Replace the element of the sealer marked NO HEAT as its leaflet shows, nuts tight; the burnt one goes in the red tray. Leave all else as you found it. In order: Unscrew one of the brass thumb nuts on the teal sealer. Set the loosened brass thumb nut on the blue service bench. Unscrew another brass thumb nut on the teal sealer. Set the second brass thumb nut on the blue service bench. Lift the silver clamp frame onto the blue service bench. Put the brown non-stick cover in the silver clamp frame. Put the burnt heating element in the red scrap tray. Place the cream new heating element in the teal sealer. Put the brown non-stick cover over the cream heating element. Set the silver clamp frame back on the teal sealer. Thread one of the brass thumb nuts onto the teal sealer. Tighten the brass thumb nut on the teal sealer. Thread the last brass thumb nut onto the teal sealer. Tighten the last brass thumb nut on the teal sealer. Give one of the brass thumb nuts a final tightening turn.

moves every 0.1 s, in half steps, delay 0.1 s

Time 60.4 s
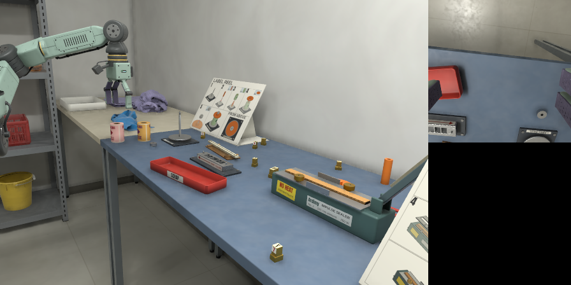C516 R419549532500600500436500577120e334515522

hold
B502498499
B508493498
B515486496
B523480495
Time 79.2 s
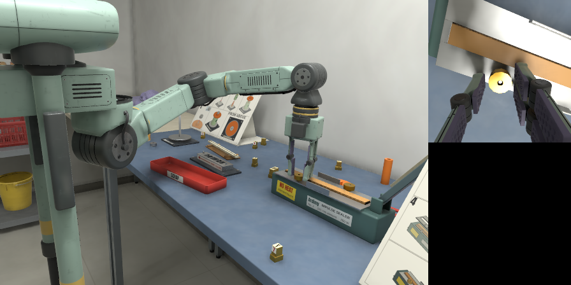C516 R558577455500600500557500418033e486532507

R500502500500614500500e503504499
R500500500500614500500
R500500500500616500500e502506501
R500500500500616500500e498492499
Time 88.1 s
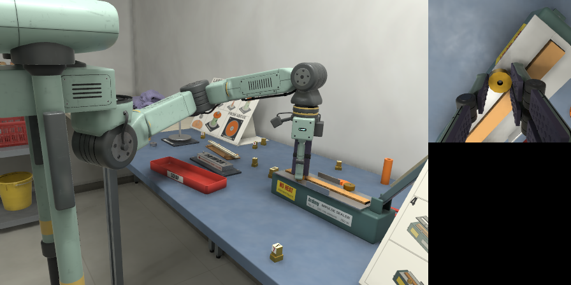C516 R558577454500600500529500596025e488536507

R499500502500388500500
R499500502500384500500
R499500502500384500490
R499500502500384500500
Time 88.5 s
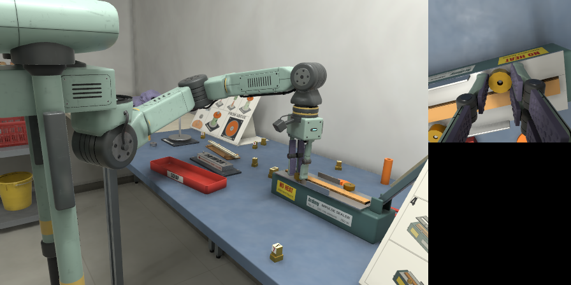C516 R558577454501600500450500586024e486530507

R499500502499382502500e491464492
R499500502499384502500
R499500502500386500500
R499500502500384500500e499492497
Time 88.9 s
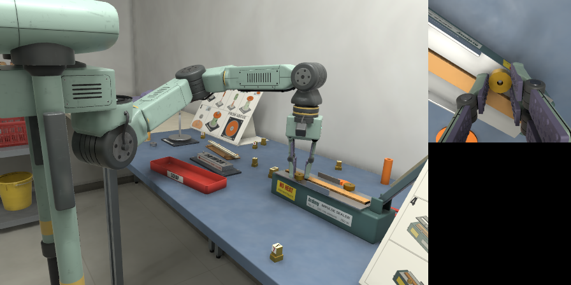C516 R558577454500600500401500516024e484523505

R500500500500382500500
R500500500500382500500e500500500
R500500500500384500500e502504501
R500500500500384500500e500498500
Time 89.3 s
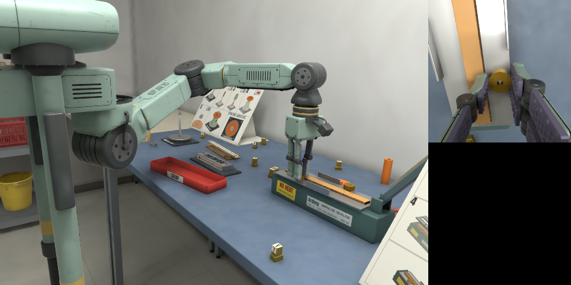C516 R558577455500600500425500434024e484523505

R500500500500386500500e500502500
R500500500500386500500
R500500500500384500500e502504501
R500500500500386500500
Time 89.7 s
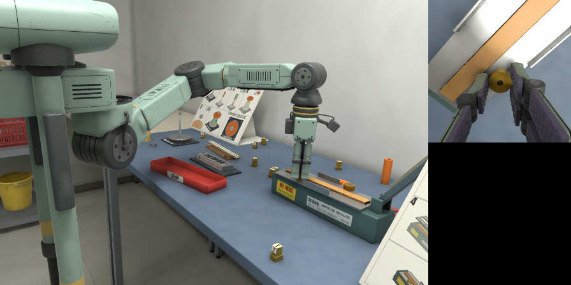C516 R558577455500600500502500400024e484523505

R500500500500386500500e502506501
R500500500500384500500e501506503
R500500500498384499500e499502502
R500500500500384500500e499502502
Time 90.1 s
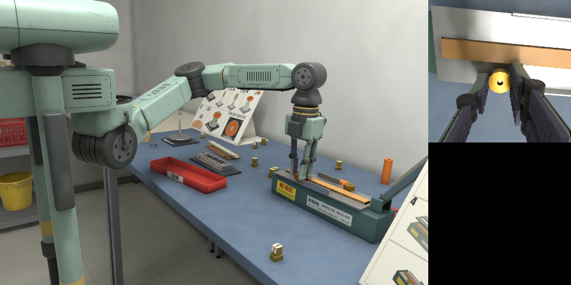C516 R558577455500600500584500446024e484523505

R500500500500384500500e498496499
R500500500500384500500e499504502
R502500501500384500500
R502500501500392500500e493482496
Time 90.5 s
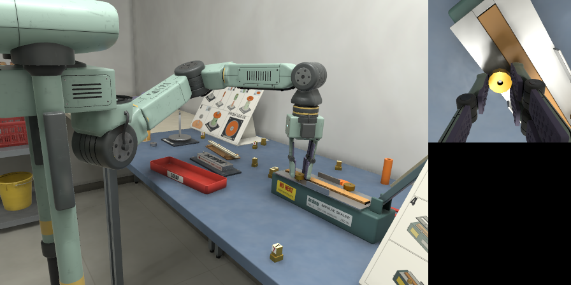C516 R558577454500600500598500519024e484522505

R502500501500430500500
hold
hold
R502500501501500498500
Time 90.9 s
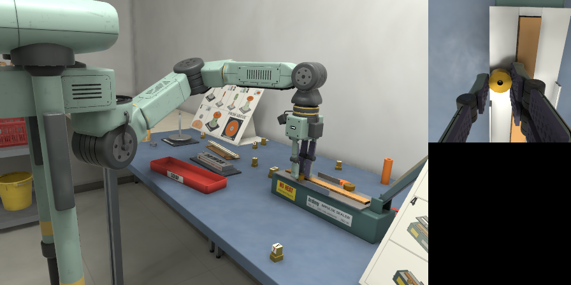C516 R558577454500600500582500557024e483521504

hold
R502500501500500500500
hold
R502500501501500498510
R502500501500502500509
R502500501500502500500
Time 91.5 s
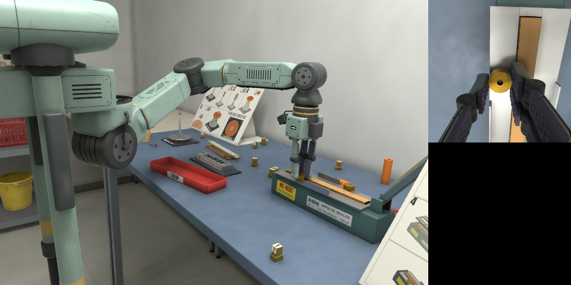C516 R558577454500600500582500558026e483521504

hold
R498500499500508500500
R498500499500546500500
R500500500500588500500
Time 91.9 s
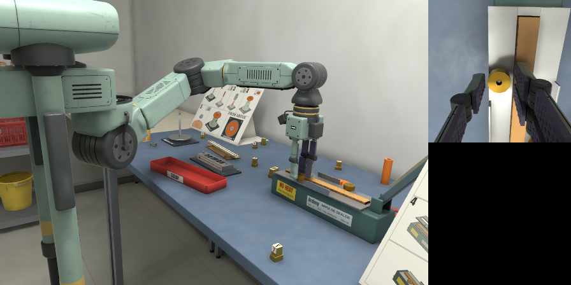C516 R558577454500600500585500552033e483522505

R500500500500608500500
R500500500500610500500
R500500500500610500500
R500500500500610500500e510534506
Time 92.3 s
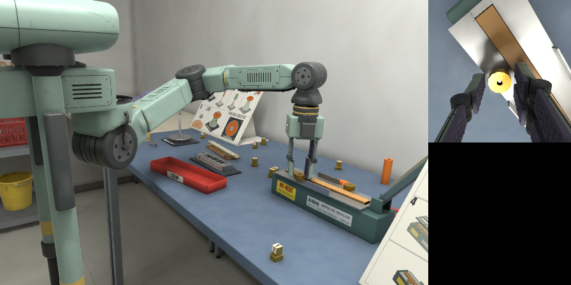C516 R558576454500600500597500475033e485528506

R500500500500612500500
R500502500500612500500
R500502500500612500500e502506501
R500500500500610500500e498494499
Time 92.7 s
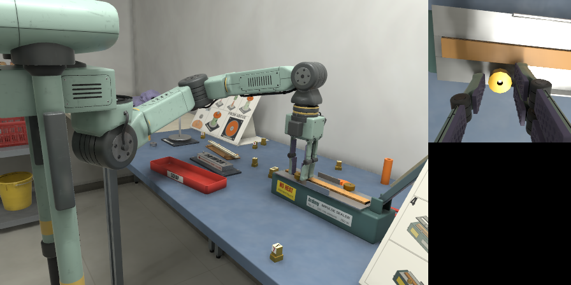C516 R558577455500600500546500411033e487533507

R500498500501610498500
R500500500500610500500e500500500
R500500500500610500500e498492499
R500500500500610500500
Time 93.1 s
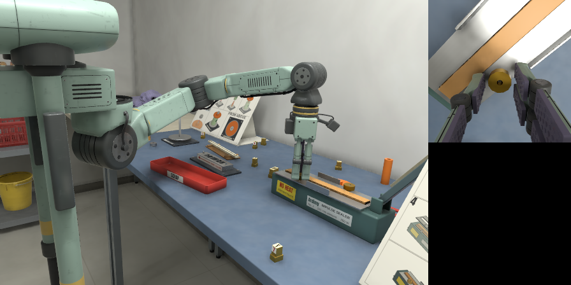C516 R558577455500600500465500406033e487532507

R500500500500612500500e500500500
R500500500500606500483e499490497
R500500500500568500500
R500500500500524500500
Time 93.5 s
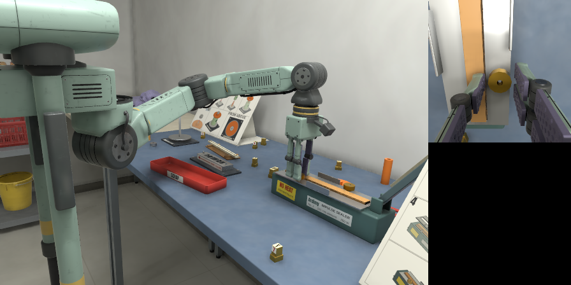C516 R558576455500600500409500458032e486532507

R502500501500506500500
R498500499500494500500
R498500499500454500500
R498500499500412500500
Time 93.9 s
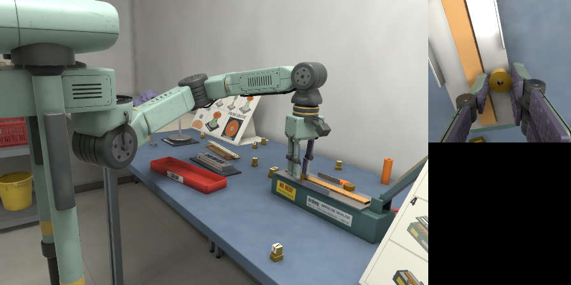C516 R558577455500600500410500457025e486531507

R498500499500392500500
R498500499500390500500
R500500500500388500500
R500500500500386500500
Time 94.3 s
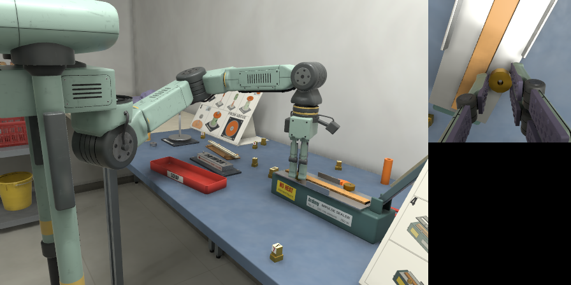C516 R558577455500600500468500405024e484525506

R500500500500390500500e497490498
R500500500500388500500e500500500
R501500498498388499500e500500500
R501500498500388500500e499504502
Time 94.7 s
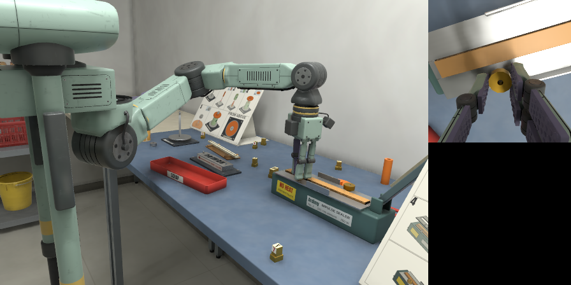C516 R558576455500600500549500413024e484523505

R500500500500390500500e500498500
R502500501498388499500e501506503
R502500501500386500500
R502500501500386500500e496484495
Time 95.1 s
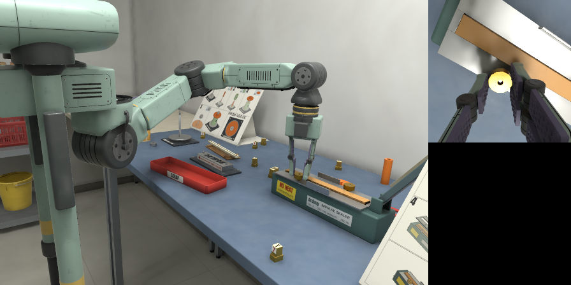C516 R558576454500600500597500478024e484522505

R502500501501388498500e499500502
R500500500500398500500
R502496501500434500500e499494497
R500492500500478500500
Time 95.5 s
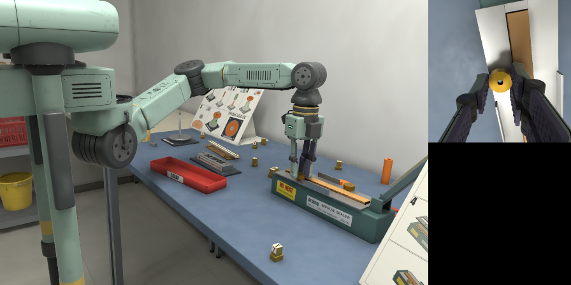C516 R558576454500600500585500553024e483521505

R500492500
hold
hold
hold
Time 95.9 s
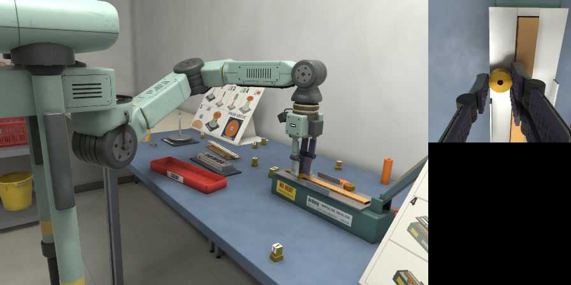C516 R558575454500600500583500556024e483521505

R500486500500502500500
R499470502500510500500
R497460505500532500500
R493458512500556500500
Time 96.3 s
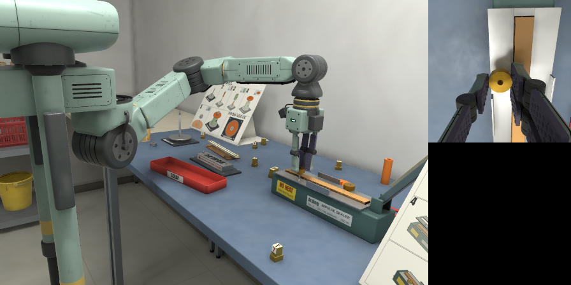C516 R558570455500600500589500547026e483519504

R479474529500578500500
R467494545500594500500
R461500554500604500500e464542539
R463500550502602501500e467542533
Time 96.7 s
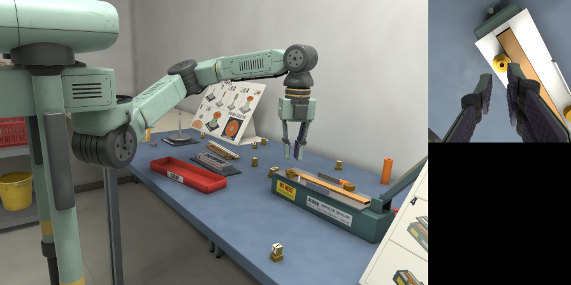C516 R552566464500600499598500481016e477525510

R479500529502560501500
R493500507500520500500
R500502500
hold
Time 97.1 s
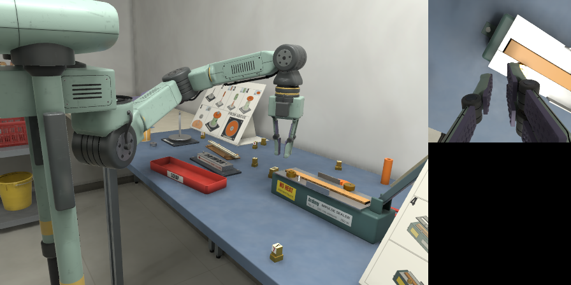C516 R549566467501600500589499455016e474528513

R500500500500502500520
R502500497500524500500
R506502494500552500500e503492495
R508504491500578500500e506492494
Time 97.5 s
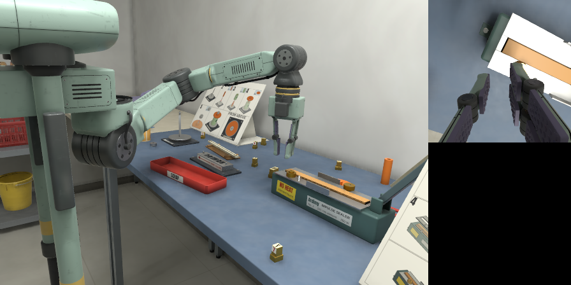C516 R550567467500600500574500433035e474528512

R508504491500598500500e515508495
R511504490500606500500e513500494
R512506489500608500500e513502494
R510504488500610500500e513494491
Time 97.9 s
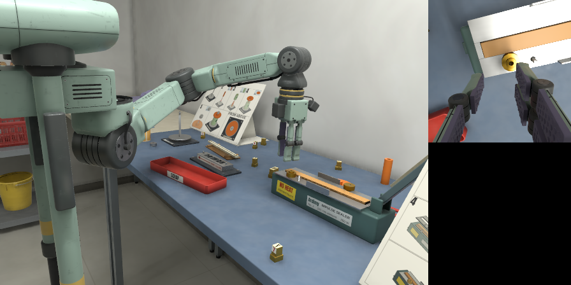C516 R552568464500600500514500401036e477528511

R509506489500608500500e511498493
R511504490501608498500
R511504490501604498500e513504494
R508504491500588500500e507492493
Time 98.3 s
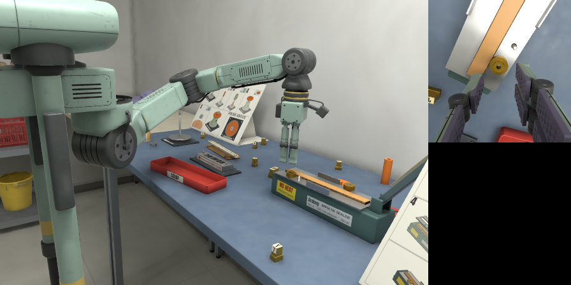C516 R554569462500600500432500427036e480529510

R507502493500566500500e505498496
R505502496500538500500
R501500498500514500500
hold
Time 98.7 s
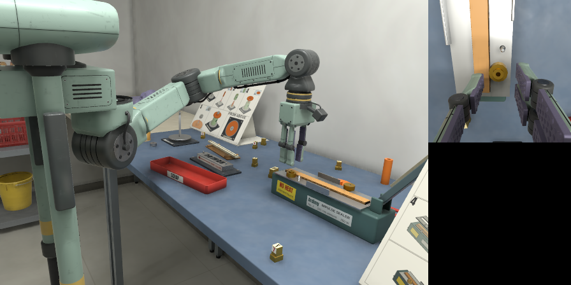C516 R555569461500600500416500446036e481529509

hold
R502516501500516500500
R503530499500530500500
R504532498500528500500
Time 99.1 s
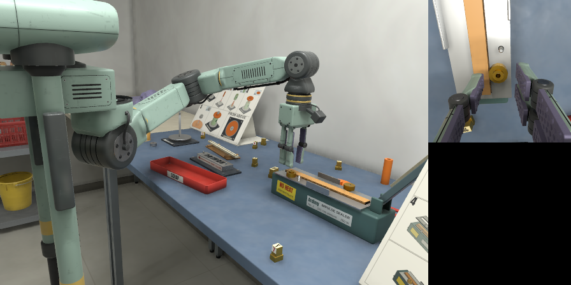C516 R555572461500600500411500455036e482531510

R501526498498518499500
R500524500498510499500
R500520500500502500484
R500514500
